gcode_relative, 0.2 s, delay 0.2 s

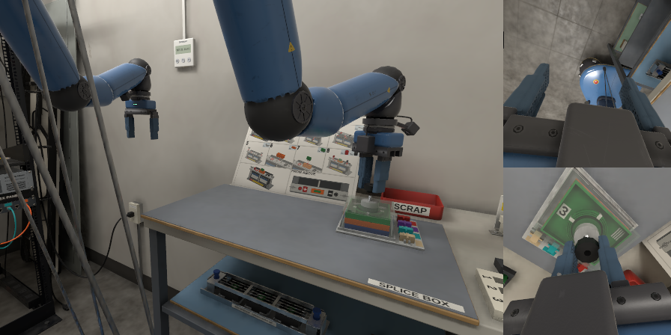R 456 -446 110, 0 0 -100, 71 70 0, 30. L 569 307 178, 0 0 -100, 0 -100 0, 94. Base. Camera -188 -376 261, 93 32 -20, 33 -94 3

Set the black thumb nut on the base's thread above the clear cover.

T1 G91 G1 X-0.1 Y-0.6 Z-2.0 A0.0 B0.0 C0.0 S18.6
